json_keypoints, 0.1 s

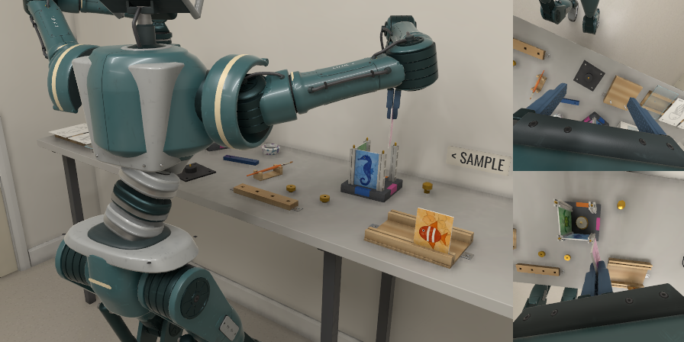R 485 -389 249, 2 1 -100, 19 -98 -1, 2. L 367 255 285, 0 0 -100, 0 100 0, 110. Base. Camera -747 -707 562, 81 47 -35, 50 -87 -1
{"right": {"points": [483.4, -389.7, 368.7, 483.3, -377.8, 248.8, 487.4, -399.6, 248.6]}, "left": {"points": [367.2, 254.9, 404.7, 367.2, 320.0, 284.8, 367.4, 190.0, 284.7]}, "base": [0.0, 0.0, 0.000]}

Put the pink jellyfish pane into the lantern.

{"right": {"points": [528.9, -375.3, 377.5, 533.5, -364.7, 257.6, 532.8, -384.8, 257.5]}, "left": {"points": [367.1, 255.1, 404.8, 367.2, 320.1, 284.8, 367.4, 190.1, 284.8]}}
